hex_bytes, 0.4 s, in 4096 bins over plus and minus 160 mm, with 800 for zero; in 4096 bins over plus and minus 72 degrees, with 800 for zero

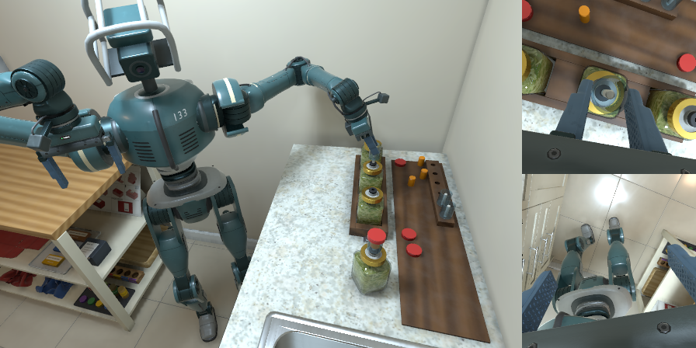R -408 365 520, 0 100 0, -96 0 -29, 110. L 295 556 803, 46 88 -9, -20 0 -98, 33. Base. Camera 761, -7 61 79, 99 11 0

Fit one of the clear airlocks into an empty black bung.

8008008008008008000007FB7EC818800800800CD7800800800
